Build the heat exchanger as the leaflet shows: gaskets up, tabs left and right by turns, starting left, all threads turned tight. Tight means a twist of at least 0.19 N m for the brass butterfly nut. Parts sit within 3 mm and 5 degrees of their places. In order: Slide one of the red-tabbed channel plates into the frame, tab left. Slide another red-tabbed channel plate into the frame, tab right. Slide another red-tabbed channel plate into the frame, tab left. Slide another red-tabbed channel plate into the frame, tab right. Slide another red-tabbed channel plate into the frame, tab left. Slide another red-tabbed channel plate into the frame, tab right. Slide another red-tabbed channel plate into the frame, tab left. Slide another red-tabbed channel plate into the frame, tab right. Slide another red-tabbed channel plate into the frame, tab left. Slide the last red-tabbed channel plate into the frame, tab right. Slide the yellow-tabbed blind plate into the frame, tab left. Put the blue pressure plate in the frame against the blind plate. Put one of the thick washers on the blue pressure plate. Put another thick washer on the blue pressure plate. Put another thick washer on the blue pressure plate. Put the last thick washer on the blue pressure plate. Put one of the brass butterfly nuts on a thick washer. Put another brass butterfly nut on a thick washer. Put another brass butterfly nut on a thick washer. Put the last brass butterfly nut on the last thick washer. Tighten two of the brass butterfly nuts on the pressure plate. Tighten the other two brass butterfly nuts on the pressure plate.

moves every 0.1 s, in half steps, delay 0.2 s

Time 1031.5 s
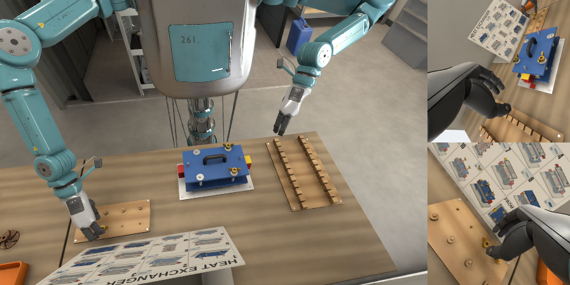C552 R416670303500600500542500409032t515523625i524570625m506570625e389568368 L556631371500600499542501591032t515477624i524430625m507430625e621567439

hold
hold
hold
hold
hold
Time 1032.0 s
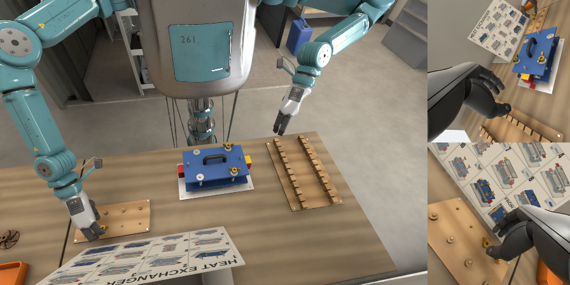C552 R416670303500600500542500409032t515523625i524570625m506570625e389568368 L556631371500600499542501591032t515477624i524430625m507430625e621567439

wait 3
R500506500t500502500
R499516501t501507499i500498500m500498500
R500528500500502500500t500502500
R500534500t500504499m500499500
R499532501t500507498i500497499m500497499
R500524500t500504500i500495500m500496500
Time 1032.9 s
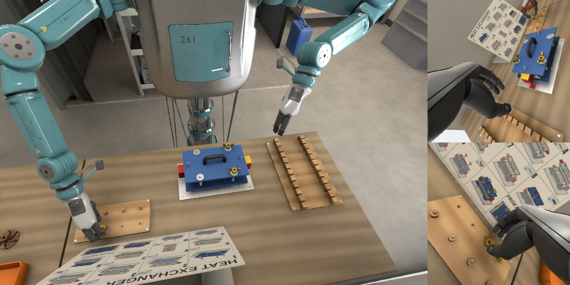C552 R416675303500600500541500409027t515527624i524568625m506568625e390573368 L556631371500600499542501591032t515477624i524430625m507430625e621567439

R500514500
R501506499t500500501i500497500m500496500
Rt500502500i500495500m500496500
Rt500504500m500496500
